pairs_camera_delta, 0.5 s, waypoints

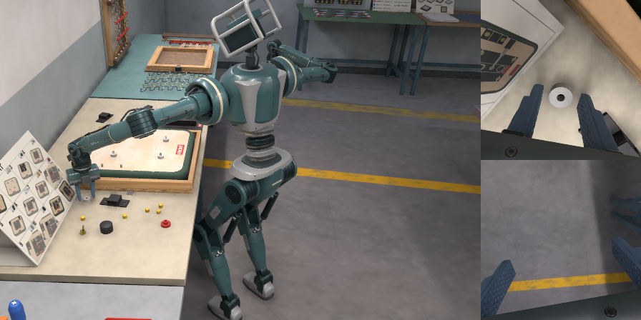R 160 -388 2380, -4 87 50, -100 -4 -2, 110. L -585 136 1735, -4 87 50, 87 -22 45, 40. Base. Camera 1030, 4 -87 -50

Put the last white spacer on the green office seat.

R: position x=+0 y=+0 z=+0 | L: position x=+0 y=+7 z=+4 grip=-21 | base forward=+0 left=+0 turn_left=+0.0
